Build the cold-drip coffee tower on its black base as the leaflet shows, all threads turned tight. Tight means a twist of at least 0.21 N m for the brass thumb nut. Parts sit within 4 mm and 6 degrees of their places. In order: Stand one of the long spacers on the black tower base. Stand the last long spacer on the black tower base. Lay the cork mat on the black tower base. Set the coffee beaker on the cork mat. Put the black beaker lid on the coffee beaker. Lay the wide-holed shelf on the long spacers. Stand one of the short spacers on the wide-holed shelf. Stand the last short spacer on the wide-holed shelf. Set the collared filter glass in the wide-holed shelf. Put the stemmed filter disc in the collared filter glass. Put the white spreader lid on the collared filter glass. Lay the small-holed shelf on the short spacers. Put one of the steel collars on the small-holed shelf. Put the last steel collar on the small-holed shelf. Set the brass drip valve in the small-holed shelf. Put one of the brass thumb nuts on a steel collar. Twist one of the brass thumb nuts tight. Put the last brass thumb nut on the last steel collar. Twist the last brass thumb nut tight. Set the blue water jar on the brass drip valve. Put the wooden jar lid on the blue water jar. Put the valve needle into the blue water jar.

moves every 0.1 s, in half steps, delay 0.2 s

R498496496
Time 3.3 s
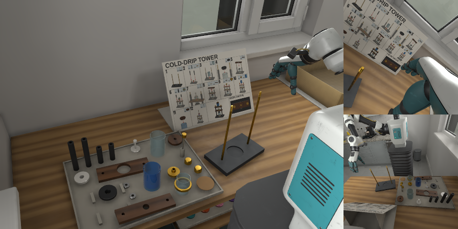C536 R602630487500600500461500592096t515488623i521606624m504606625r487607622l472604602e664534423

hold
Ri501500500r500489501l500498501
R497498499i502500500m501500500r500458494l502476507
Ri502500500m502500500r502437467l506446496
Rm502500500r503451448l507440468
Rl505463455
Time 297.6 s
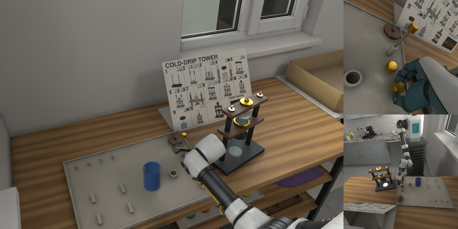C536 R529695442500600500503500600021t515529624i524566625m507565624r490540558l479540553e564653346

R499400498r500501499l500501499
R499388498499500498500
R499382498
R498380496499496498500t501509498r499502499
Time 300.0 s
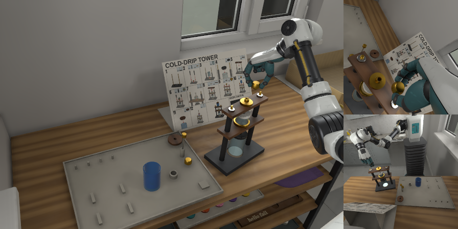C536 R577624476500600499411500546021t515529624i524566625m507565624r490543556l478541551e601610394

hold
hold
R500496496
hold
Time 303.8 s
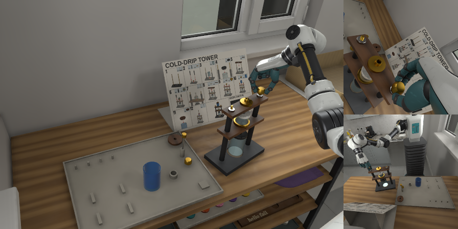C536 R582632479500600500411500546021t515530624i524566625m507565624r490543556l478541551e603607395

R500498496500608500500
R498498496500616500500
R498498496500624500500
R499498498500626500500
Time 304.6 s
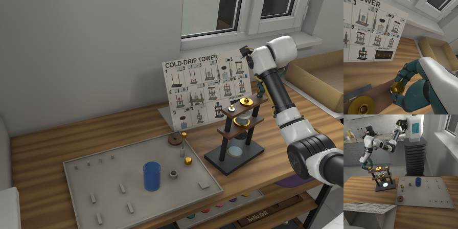C536 R582632479498600499536501593021t516529624i524566625m506565624r490543556l478541551e590624388

R501496497500596496500
R501496497501584497500t500511497m500498499
R501496497501564497500t500508498i499497500
R503496496499518498500t501503500i500499500m500499500
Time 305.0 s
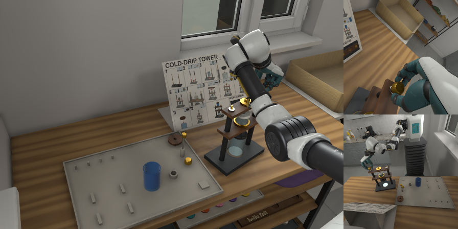C536 R582632479499600500584501554021t516528624i524565625m506564624r490543556l478541551e575613391

R503496496499472498500t501499500i500501500m500501500
R500498496500434500500t501497500i500504500m500503500
R500498496500414500500t500496500i500505500m500505500
R500496496500398500500t500497500i500503500
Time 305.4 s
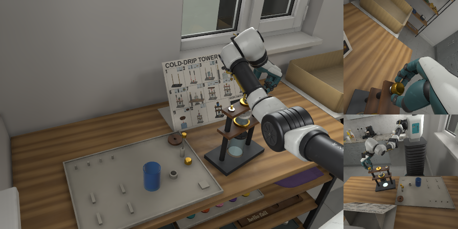C536 R582632479500600500590500543024t516526625i524566625m506565624r490543556l478541551e572607393

R498494496501386502500
R498494496501376502500t500498500m500501500r500499504l500500502
R498494496503372501500i500501501m500502501l500499503
R498494496503370501500r500498507l501498506
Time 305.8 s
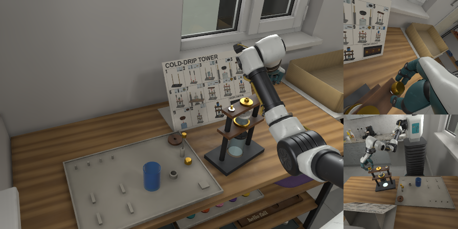C536 R582633479500600499541501591031t516523625i524570625m506569624r490543556l478541551e584622388

R498494496501374502500i500501500
R498494496499380503500t499506500i500493500m500495500r500499506l501499505
R498494496499392503500
R497494499500402504500t500506500i500494500m500495500r500500502
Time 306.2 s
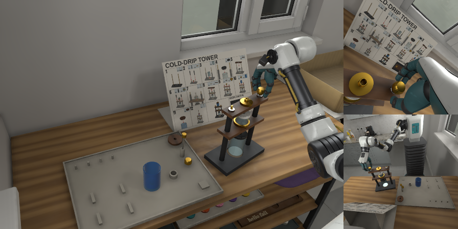C536 R582633479501600500458501591033t516522625i524570626m506571625r490541563l479539557e603623388

R499494498500412504500t500502499i499497499m500499499
R501494497501424502500t500505498i499496498m500498499r500500499l500500499
R499494494501442502500t500510497i499495498m500497498r500500497l500500497
R497494493500468500500t500511497i499493498m500496498l501500497
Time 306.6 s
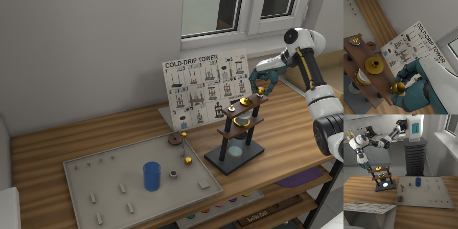C536 R582633479500600500412500547023t515527624i524565626m506566625r490540566l479539560e604610394

R497492493500488500500m500497499r500500497
Rt500506499i499495499m500499500r500500497l501501497
R499494494
Ri500496499r500500497l500500498
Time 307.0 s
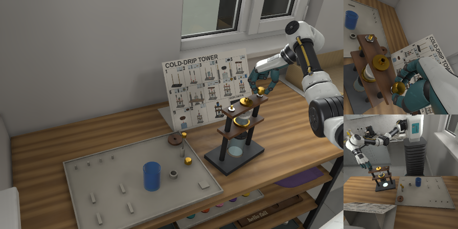C536 R582633479500600500404500529021t515529624i524565625m506565624r490540563l479539556e599600397

R500494496500518500500r500501497l500500498
R500494496500542500500t501508498i500495499m500497499
R499494494502566499500
R499496494502584499500r500501498l500501499
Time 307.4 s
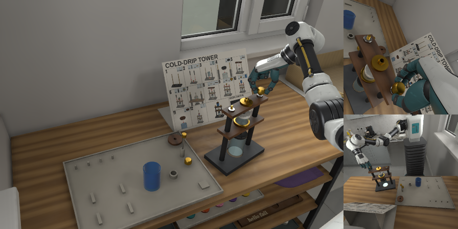C536 R582632479500600499406500535021t514528624i524564625m506565625r490541559l479540553e600601397

R499496494500596500500
R498496496500606500500t502508498m500497499l500501499
R498496496500612500500t503510498i498493498m500495499r500501499l500501499
R498496496500622500500
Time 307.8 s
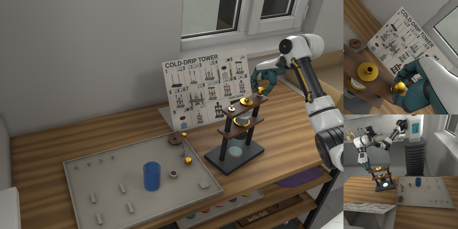C536 R582632479500600500440500580021t514529624i525565626m506565625r490542557l478541552e607618390

R498496496500628500500
R498496496500630500500
R498496496499628498500
R498494496499618498500
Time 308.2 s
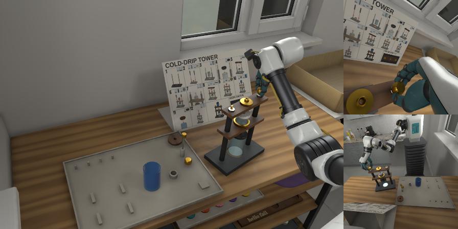C536 R582632479499600500518500598020t515529624i524564626m506564625r490542556l478542551e595625387

R498494496499606498500
R500494496499594498500
R500494496499580498500
R500494496499558498500t501508498i499496499m500498499
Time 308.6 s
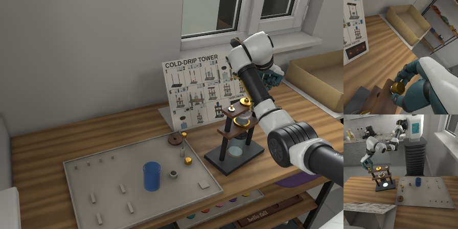C536 R582632479499600501582501558020t515529624i524564626m506564625r490542556l478542551e577617390

R500494496499512498500t500502500i500499500m500499500
R500494496500466500500t500499500i500501500m500501500
R500496496500432500500t500497500i500503500m500503500
R500496496500416500500t500495500i500506500m500506500
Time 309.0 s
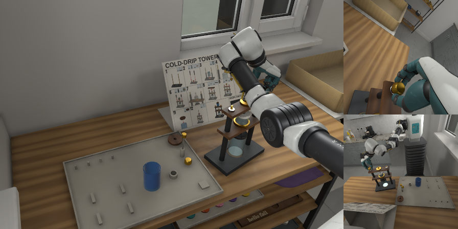C536 R582632479500600500594500534022t514528625i524565626m506565625r490542556l478542551e570604393

R500498496500402500500t500495500i500507500m500507500r500499504l500498504
R500498496501388502500t500497500i500504500m500504500l500499503
R500498496501376502500r500497504l501498506
R498496496500372500500r500499505
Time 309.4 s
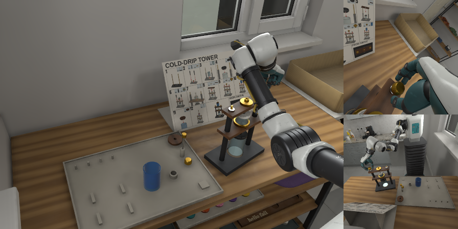C536 R582632479500600500566500575032t515523625i524570626m506570625r490542557l478541552e579619389

R498494496500372500500l501499504
R498494496501376502500r500501503
R499494498500382504500t500506500i500493500m501496500r500500502
R499496498499392503500l500500501
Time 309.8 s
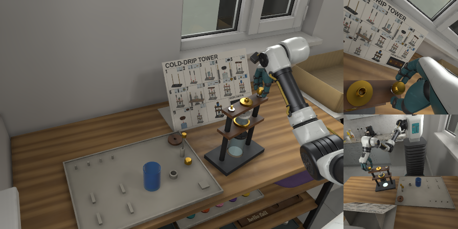C536 R582632479501600500478501597035t515522625i524572626m506572625r490540564l479539559e598625387

R499494498499400503500t500506500i500493500m500495501
R498496496499410503500t500505499m500495500
R500494496501424502500t500501500m500498500
R499496494501442502500t500505499i499496499m500499499l500500499
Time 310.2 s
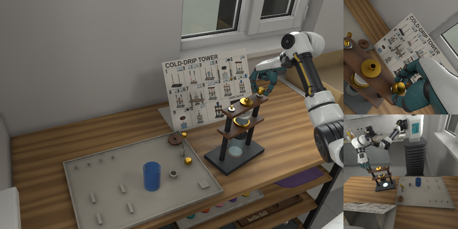C536 R582632479501600499419501559024t515527625i524565626m506567626r490540566l479539560e605614392

R499494494501468502500t500509498i499494498m500498499r500500498l500500498
Rt500512497i499493498m500496498r500500497l501500497
hold
Rt500512497i499492498m500495498r500500497l501501497
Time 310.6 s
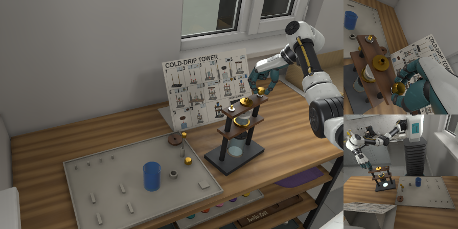C536 R582632479500600500404500529022t515528625i524564626m506566625r490540565l479539558e600600397

Rr500500497
Rl500500498
Rr500500497l500500498
hold
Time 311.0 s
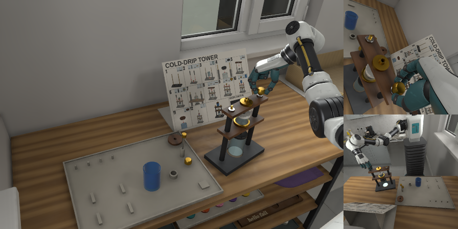C536 R582632479500600500404500529021t515529624i524564626m507565625r491540561l479540555e600600397

Rr499501497l500501498
hold
hold
R500494496502522499500m499496499r500501499l500501499
R500494496500546500500
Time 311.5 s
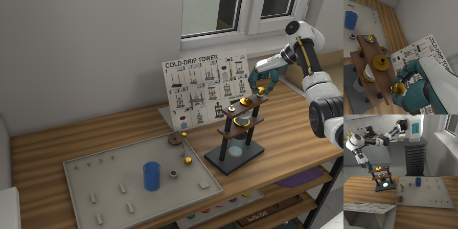C536 R582632479500600500404500529021t515529624i524564626m507565625r490541557l479540552e600600397

R499494494500572500500
R500494496500586500500t502511497i498493498m500497499r500501499l500501499
R500494496500598500500t502510497
R498494496500606500500r500502499
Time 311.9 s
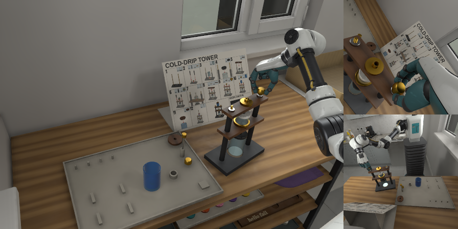C536 R582632479500600500420500559020t513529624i525564626m506565625r490542557l478541551e605611394

R498494496500616500500t502509498
R498494496500622500500t502510498
R500496496499628498500
R500494496499632498500
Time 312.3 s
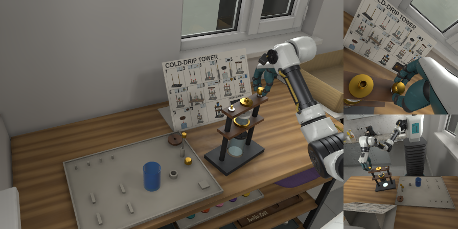C536 R582632479499600500479500598021t514529624i524564626m506565625r490543556l478542551e603623388

R500494496499628498500
R500494496499616498500m500497499
R500494496498604496500t502509497m500498499
R502494495498592496500t502508498i499494498
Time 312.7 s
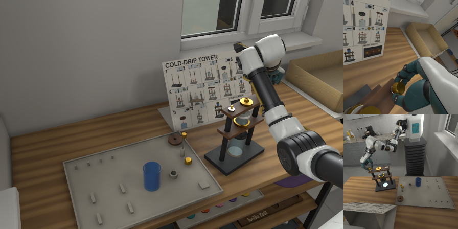C536 R582632479498600500560501580020t514529625i524564626m506565625r490543556l478542551e584623388

R502494495501576497500
R502494495501550497500t501505499i499496499m500499500
R500494496500502500500t500501500i499500500m500500501
R500494496500458500500t500499500i500502500m500502500
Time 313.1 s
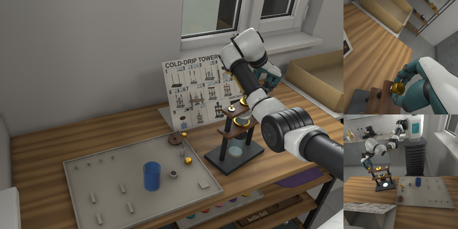C536 R582632479500600500594500534021t515528624i524564626m506565625r490543556l478542551e572608393

R502496495500426500500t500497500i500504500m500504500
R500496496500410500500t499494500i500508500m500507500r500499501l500499501
R500496496500396500500m500504500r500499502l501497503
R498498496501384502500t500497500i500503500r500498506l501498506
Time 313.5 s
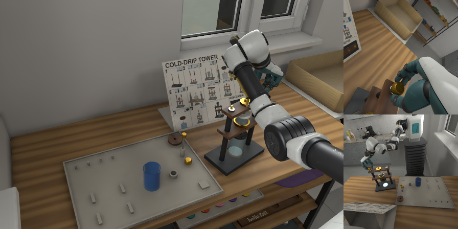C536 R582632479500600500581500559027t515525625i524567626m506568625r490543556l478542551e574613391

R498496496501374502500t501500500r500499504l500499504
R498496496501370502500r500499506l500500502
R498494496501372502500r500499505l500500502
R498496496501374502500r500498503
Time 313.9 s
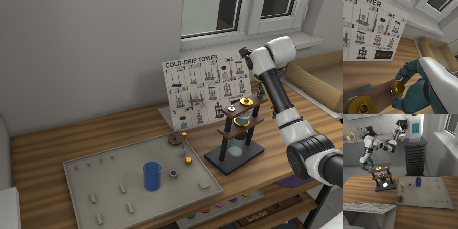C536 R582632479500600499515500599035t515522625i524572626m506571625r490541561l478540556e590625387

R498494496501384502500t500506499i499493499m500495500r500500502l501499503
R498496496499396503500
R499494498499404503500t500505500i500494500m500495500
R499496498499414503500t500503500i500496500m500495500
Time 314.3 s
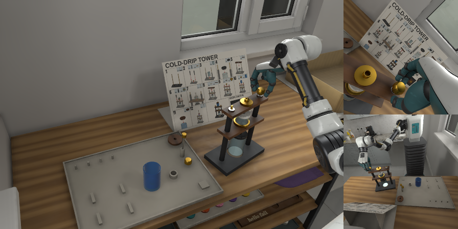C536 R582632479501600500438501578028t515525624i524568625m506569625r490540565l479539558e606620389

R500494496501428502500t500499500i500499500m501500500
R499494494501450502500t500504499i499498499m500499499
R499494494501474502500t500508498i499496499m500498499r500500497l500501498
Rt501511497i499495498m500495498l501500497
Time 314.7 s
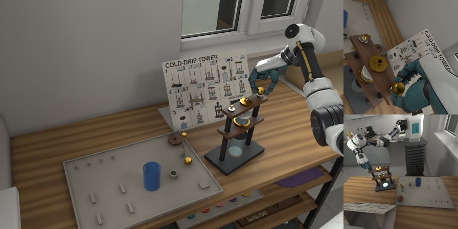C536 R582632479500600500406500535024t515527624i524566626m506566625r490540566l479539559e602605396

Rr500500497l501500497
Rt500510498i500494499m500495499r500500497l501500498
R499494494502506499500l500500498
R499494494502526499500r499500497l500500498
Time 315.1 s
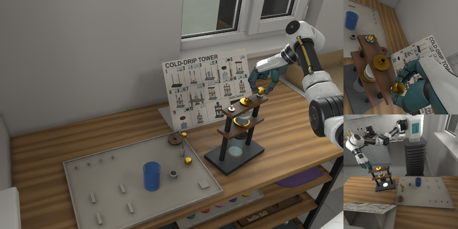C536 R582632479499600500404499528021t516529624i523565625m506565625r491540563l480539556e599600398

R500496496499548498500r499500497l500500498
R500496496500572500500
R500496496500588500500r500501497l500501498
R499496494500600500500
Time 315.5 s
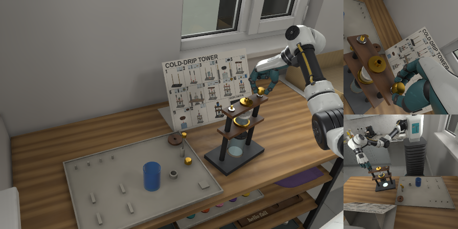C536 R582632479500600500412500548021t515529624i524564626m506565625r490540559l479539554e603607395

R498496496500608500500
R498496496500616500500t502509497m500494497r500501499l500501499
R498496496500622500500
R500496496500628500500
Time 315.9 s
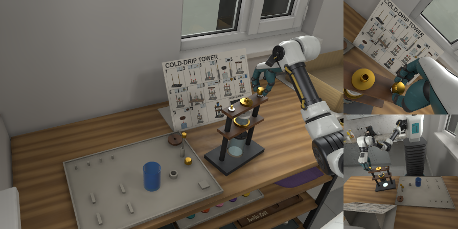C536 R582632479500600500462500592020t514529624i524564626m507565626r490541557l479540552e605621389

R500496496499630498500m499495498r500501499l500501500
R498496496499628498500
R498494496499616498500
R500494496499602498500
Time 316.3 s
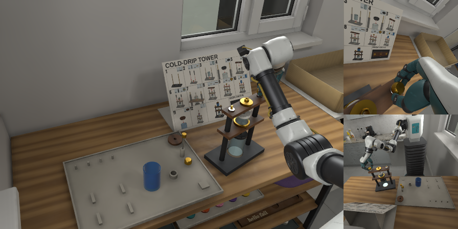C536 R582632479499600500545500590021t516529624i524564626m506564625r490542556l478542551e588625387

R500494496499590498500
R500494496499576498500
R500494496499544498500t501506499i499497499m500498500
R499494494500498500500t500501500i500499500m500499500
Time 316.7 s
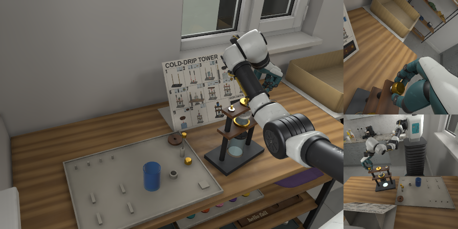C536 R582632479499600500591500542020t515528624i524564626m506564625r490542556l478542551e573612392

R499496494500454500500t500498500i500502500m500502500
R500496496500424500500t500496500i500504500m500504500
R500496496500410500500t500495500i500505500m500505500
R500496496500396500500t500497500
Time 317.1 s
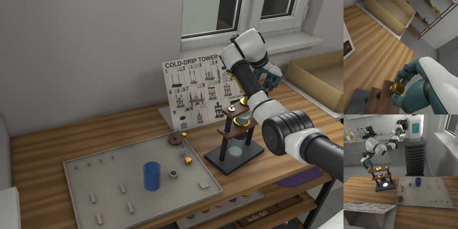C536 R582632479500600500588500548024t515526624i524566626m506565625r490542556l478542551e572609392

R498498496500382500500i500504500m500503500r500500503l501498502
R499496498501372502500r500499504l500499503
R501496497501368502500r500498507l500498506
R500494496501372502500r500500504
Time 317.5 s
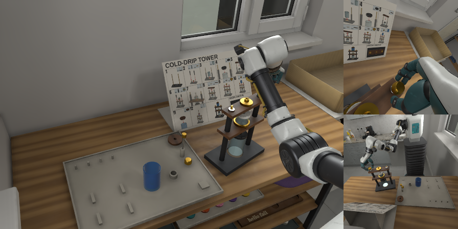C536 R582633479500600500534500594032t515523624i524571626m506570625r490542558l478541552e585623388

R498496496501378502500r500500503l500500503
R498496496499386503500t500504500i499494499m500495500r500499504l501500503
R499494498499396503500
R499494498499404503500t500504500i500494500m500495500
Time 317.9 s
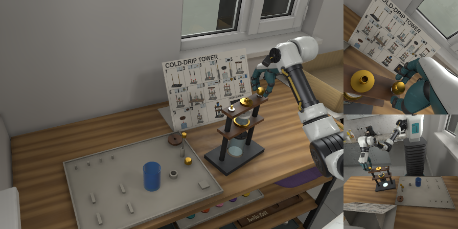C536 R582633479501600500451501587033t515523624i524572626m506571625r490541563l478540558e604622388

R499494498499416503500t500503500i500496500m500496500
R500494496501430502500t500503500i500496500
R499494494501452502500t499499500i500499500m501500500
Rt500503499i499497499m500499499r500500499l500500499
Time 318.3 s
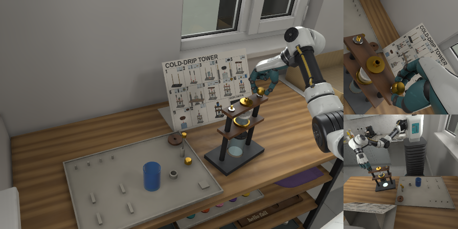C536 R582633479500600499410501543023t516527624i524566625m506565625r490540566l479539560e603609395

Rt500508498i499496499m500496498r500500497l500500497
R499496494t501511497i499495498m500494498
Rt500509498m500495498r500500497l501500497
R499496494500506500500t500506499i500496499m500496499r500500497
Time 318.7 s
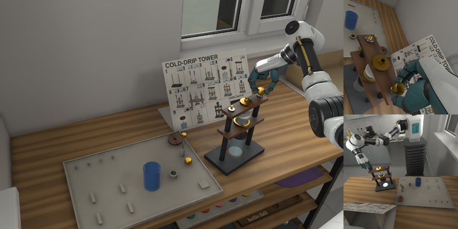C536 R582632479500600500404500529022t516528624i523565625m506565625r490540564l479539558e599600398

R500494496500526500500r500500497l501501498
R500494496502550499500r500500497l500500498
R499496494502574499500r500500497l500500498
R499496494500588500500
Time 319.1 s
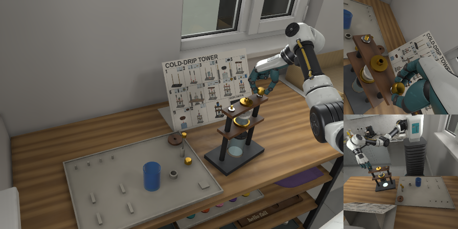C536 R582632479500600499408500539021t515528624i524564625m506565625r491540561l479540555e601603397

R499496494500598500500t502507498r499501498l500501498
R498496496500610500500t502508498i499496499m500495498
R498496496500618500500t503509498i499495499m500494498
R498496496500624500500t502509498r500501499l500501499
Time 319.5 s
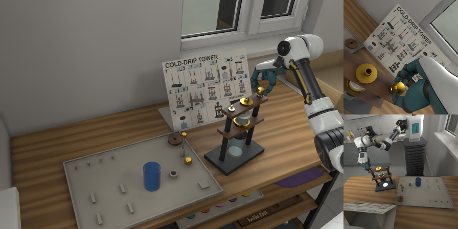C536 R582632479500600500446500584021t515529624i524565625m506565625r490540558l479540553e606619390

R500496496500628500500
R498496496500632500500r500501499l500501499
R498496496499626498500
R498496496498612496500
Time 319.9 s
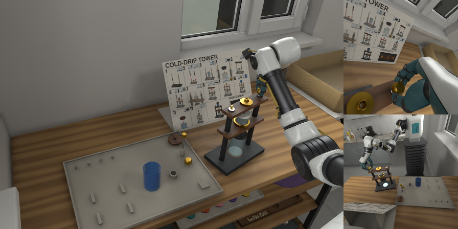C536 R582632479499600500527500596021t516529624i524565625m506564625r490541557l478542551e593625387

R500496496498600496500r500502499
R500494496499588498500
R500494496500574500500
Rt501505499i499498499m500498499r499500500
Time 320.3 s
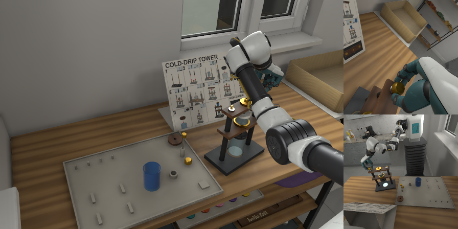C536 R582633479500600500585500553021t515528624i524564625m506564625r490543556l478542551e576615390

R500494496500494500500t500501500i500501500m500501500r500499500
R500496496500450500500t500498500i500502500m500502500
R500496496500424500500t500496500i500504500m500504500
R500498496500410500500t499495500i500506500m500506500r500499502l500499501
